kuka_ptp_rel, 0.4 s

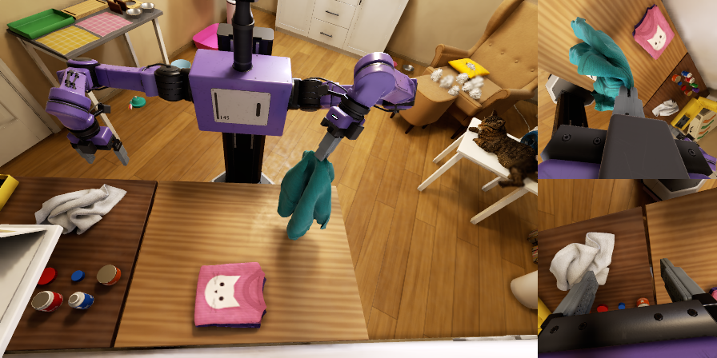R joints 105 99 97 128 -26 -138 83, 341 -404 244, 0 0 -100, 0 100 0, 94. L joints 139 70 83 115 -22 -112 120, 413 228 417, 30 -32 -90, 47 -77 43, 2. Torso joints 668. Base. Camera 817 48 883, -56 8 -82, -1 100 10

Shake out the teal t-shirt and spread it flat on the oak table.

R: PTP_REL {A1 0.00, A2 -0.04, A3 0.04, A4 -0.09, A5 0.09, A6 -0.08, A7 0.02}
L: PTP_REL {A1 5.06, A2 -8.85, A3 1.38, A4 -7.69, A5 3.53, A6 -0.23, A7 10.47}
L: GRIP(0.6)
